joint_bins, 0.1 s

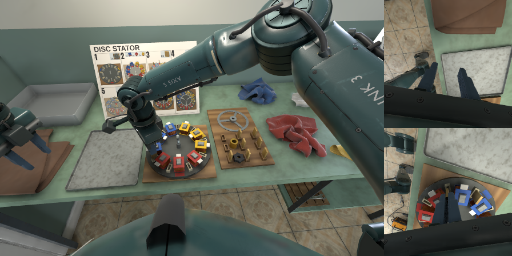R joints 107 -8 -123 78 -63 61 135, 435 83 85, 0 0 -100, 87 48 -1, 4. L joints 91 77 -91 114 -90 90 -75, 393 364 148, 1 0 -100, 93 -37 1, 41. Torso joints 379. Base. Camera 109 -9 508, 69 -7 -72, -11 -99 0

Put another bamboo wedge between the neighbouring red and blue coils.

127 128 127 127 127 127 128 0 128 128 128 128 128 128 128 95 128 128 128 128
